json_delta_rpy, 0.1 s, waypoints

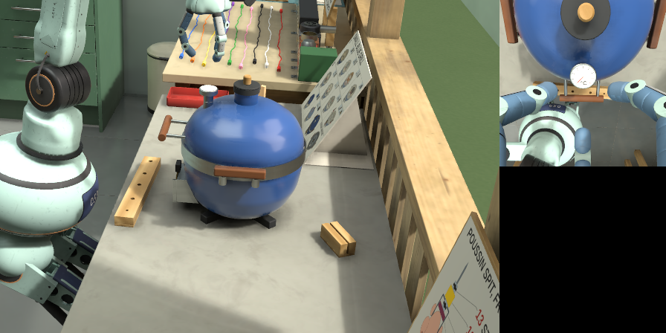R 343 -146 390, 4 -1 -100, -47 -88 -1, 56, tips 0 -36 146, 31 18 146, -31 18 146. Base. Camera 471 -1677 901, -1 89 -46, 100 4 6

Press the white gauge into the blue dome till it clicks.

{"arm": {"position": {"x": 0.2, "y": -0.1, "z": 3.8}, "rotation": {"roll": 0.1, "pitch": 0.3, "yaw": -0.5}, "thumb": {"thumb_x": 0.0, "thumb_y": 0.4, "thumb_z": -0.7}, "index": {"index_x": -0.2, "index_y": -0.3, "index_z": -0.1}, "middle": {"middle_x": 0.1, "middle_y": -0.1, "middle_z": 0.1}}, "base": {"forward": -0.1, "left": 0.4, "turn_left": 0.0}}
